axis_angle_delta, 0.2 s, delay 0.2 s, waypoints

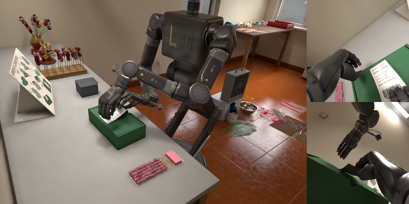R 453 -18 868, 93 -4 -36, 36 -2 93, 0, tips 15 42 124, 21 54 125, 4 55 125, -12 53 121, -28 51 109. L 555 35 901, 2 0 -100, -100 5 -2, 16, tips 15 -32 125, 21 -62 125, 4 -63 126, -12 -63 121, -27 -65 109. Base. Camera 983 744 1439, -61 -62 -50, -73 68 6

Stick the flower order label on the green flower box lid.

right position: 0.0 0.0 -0.1; gripper: 0.2; thumb: -0.1 0.3 -0.1; index: 0.0 -0.2 -0.1; middle: 0.0 -0.1 0.0; ring: 0.0 -0.1 0.0
left position: -0.1 -0.5 -0.1; rotation: -0.06 -0.99 0.13 0.4; gripper: 1.6; thumb: 0.0 0.0 0.0; index: 0.0 0.0 0.0; middle: 0.0 0.0 0.0; ring: 0.0 0.0 0.0; little: 0.0 -0.1 0.0
base: 0.0 0.0 0.0
